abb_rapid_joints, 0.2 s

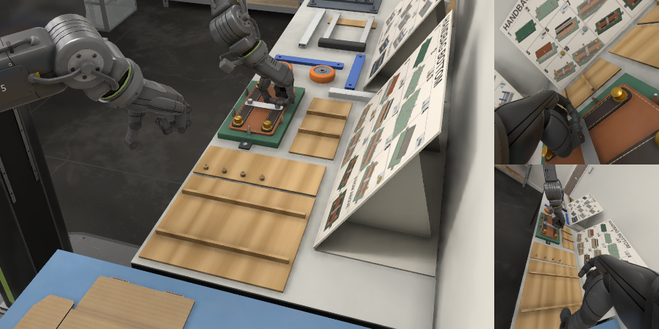R joints 114 70 -104 118 107 -57 -9, 456 -206 206, 0 1 -100, 57 82 1, 39, tips 13 4 97, 13 74 98, 5 37 63, -8 34 55, -18 33 50. L joints 100 52 -123 118 41 -62 89, 512 214 27, 2 6 -100, -100 -8 -2, 0, tips 14 -35 87, 17 -43 88, 6 -37 57, -8 -34 51, -18 -34 46. Torso joints 645. Base. Camera 794 -787 663, -27 75 -61, 95 32 -2
T_ROB_R: MoveAbsJ [114.4,69.7,-103.6,117.9,107.1,-57.4,-8.6], vmax, fine, tool0;
T_ROB_R: g_MoveTo 38.6;
T_ROB_R: Set_thumb [13.0,4.3,96.6];
T_ROB_R: Set_index [12.7,74.1,97.6];
T_ROB_R: Set_middle [5.3,36.8,62.5];
T_ROB_R: Set_ring [-8.4,33.5,55.3];
T_ROB_R: Set_little [-18.2,32.9,49.8];
T_ROB_L: MoveAbsJ [100.3,52.1,-122.9,118.3,40.8,-61.5,89.4], vmax, fine, tool0;
T_ROB_L: g_MoveTo 0.0;
T_ROB_L: Set_thumb [14.1,-34.6,87.3];
T_ROB_L: Set_index [17.4,-43.2,88.2];
T_ROB_L: Set_middle [5.7,-36.5,57.2];
T_ROB_L: Set_ring [-8.5,-33.8,51.4];
T_ROB_L: Set_little [-17.7,-34.0,46.3];
Set_torso [645.1];
Set_base [0.0,0.0,0.0];

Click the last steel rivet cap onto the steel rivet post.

T_ROB_R: MoveAbsJ [114.5,69.7,-103.5,118.0,107.2,-57.5,-8.5], vmax, fine, tool0;
T_ROB_R: g_MoveTo 39.1;
T_ROB_R: Set_thumb [13.3,3.5,96.2];
T_ROB_R: Set_index [13.3,74.0,97.5];
T_ROB_R: Set_middle [5.3,36.8,62.6];
T_ROB_R: Set_ring [-8.4,33.7,55.0];
T_ROB_R: Set_little [-18.0,33.0,49.5];
T_ROB_L: MoveAbsJ [101.6,52.8,-122.4,119.1,42.4,-62.2,88.2], vmax, fine, tool0;
T_ROB_L: Set_thumb [16.0,-40.5,86.2];
T_ROB_L: Set_index [17.6,-38.6,87.2];
T_ROB_L: Set_middle [5.7,-36.6,54.2];
T_ROB_L: Set_ring [-8.5,-33.8,49.9];
T_ROB_L: Set_little [-17.6,-34.0,44.7];
